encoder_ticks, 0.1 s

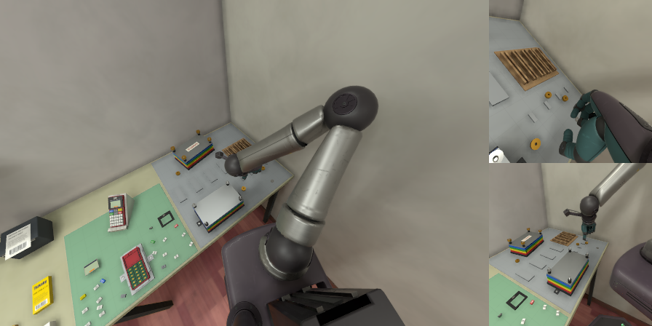R joints 43 44 67 131 84 -70 -45, 425 -12 981, 0 -1 -100, 65 -76 1, 12, tips 18 28 106, 17 66 108, 6 43 74, -10 40 66, -21 40 59. Torso joints 760. Base. Camera 13 132 1638, 58 -17 -80, -28 -96 0
2542,2547,2806,3544,3003,1253,1535,12,18,28,106,17,66,108,6,43,74,-10,40,66,-21,40,59,760,0,0,2048

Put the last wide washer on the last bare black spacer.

2685,2528,2785,3558,2949,1332,1481,12,18,28,106,17,66,108,6,43,74,-10,40,66,-21,39,60,760,0,0,2048
